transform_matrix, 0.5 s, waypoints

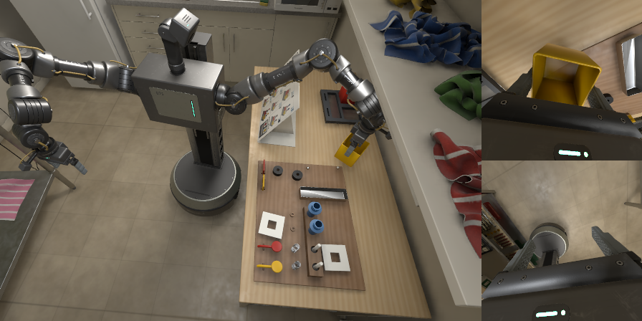R 511 -302 153, 0 0 -100, 0 -100 0, 110. L 121 795 135, 0 0 -100, 87 -49 0, 90. Base. Camera 827 438 949, -54 -11 -84, -23 97 2
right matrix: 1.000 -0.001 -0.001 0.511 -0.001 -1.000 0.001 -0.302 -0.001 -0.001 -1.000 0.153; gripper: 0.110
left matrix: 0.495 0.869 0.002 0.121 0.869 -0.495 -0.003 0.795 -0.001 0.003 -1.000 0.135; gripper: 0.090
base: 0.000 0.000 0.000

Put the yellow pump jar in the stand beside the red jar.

right matrix: 1.000 -0.001 -0.001 0.511 -0.001 -1.000 0.000 -0.302 -0.001 0.000 -1.000 0.153
left matrix: 0.869 0.496 -0.003 -0.076 0.496 -0.869 -0.004 0.822 -0.004 0.002 -1.000 0.138; gripper: 0.081
